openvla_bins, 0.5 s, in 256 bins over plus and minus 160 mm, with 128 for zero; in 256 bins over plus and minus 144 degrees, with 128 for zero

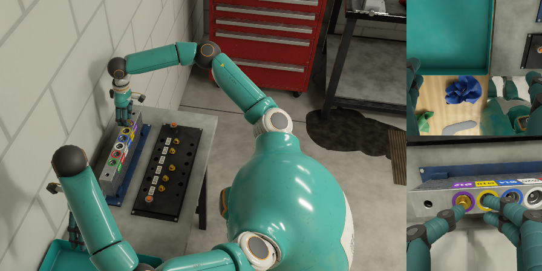R -282 -59 1626, 0 70 71, -19 70 -69, 23, tips 0 -20 145, 12 19 146, -12 19 146. L -285 212 1116, 0 67 74, 24 -72 65, 126, tips 0 75 145, 12 -74 147, -12 -74 147. Base. Camera 1305, -1 -67 -74

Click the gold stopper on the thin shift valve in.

127 141 140 128 128 128 46 128 128 128 128 128 128 128 128 128 128 128 128 128 128 128 255 128 128 128 128 128 128 128 128 128 128 128 128
